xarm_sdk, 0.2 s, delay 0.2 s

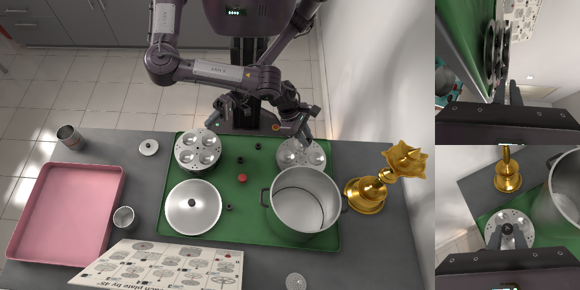R 415 216 169, 24 51 -83, 90 -43 0, 22. L 304 -139 67, 82 -57 0, 0 0 100, 8. Base. Camera 896 27 996, -47 -11 -88, -10 99 -7
right.set_servo_cartesian([414.8, 215.6, 169.4, -179.9, -34.2, 64.6])
right.set_gripper_position(172)
left.set_servo_cartesian([304.3, -139.0, 66.9, 89.9, 0.1, 54.9])
left.set_gripper_position(64)
base.move(0.0, 0.0, 0.0)

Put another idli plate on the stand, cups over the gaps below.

right.set_servo_cartesian([413.9, 215.9, 164.0, -179.9, -34.2, 64.6])
right.set_gripper_position(90)
left.set_servo_cartesian([308.5, -142.0, 67.7, 89.9, -0.4, 54.4])
left.set_gripper_position(71)
base.move(0.1, 0.1, 0.0)
